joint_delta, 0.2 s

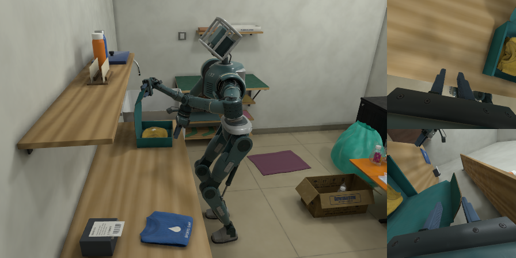R joints 30 22 -3 94 -78 74 -138, 526 -123 281, 26 97 -2, 13 -1 99, 45. L joints 110 81 -117 140 -112 73 -118, 357 288 158, 34 0 -94, -1 -100 0, 28. Torso joints 406. Base. Camera 467 1747 866, -13 -90 -42, -99 14 0

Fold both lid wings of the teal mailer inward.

R508509492502498500554500 B500500500
